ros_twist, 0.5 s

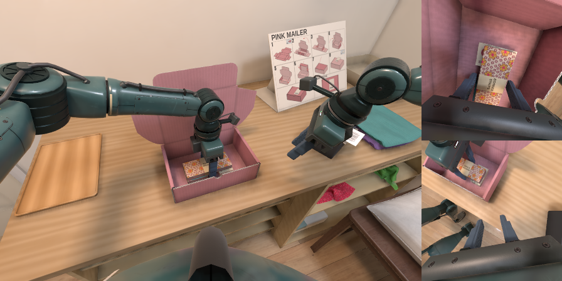R 438 -205 155, 17 33 -93, 87 -49 -1, 36. L 486 8 35, -1 0 -100, -94 -34 1, 66. Base. Head 0 45. Camera 111 0 504, 71 0 -70, 0 -100 0

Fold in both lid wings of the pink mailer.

right_twist: {linear: {x: 0.000, y: 0.000, z: 0.000}, angular: {x: 0.00, y: 0.00, z: 0.00}}
right_gripper: {position: 0.036}
left_twist: {linear: {x: -0.024, y: 0.046, z: 0.133}, angular: {x: -0.07, y: -0.07, z: 0.12}}
left_gripper: {position: 0.036}
cmd_vel: {linear: {x: 0.000, y: 0.000}, angular: {z: 0.000}}
head: {pan: 0.00, tilt: 0.00}
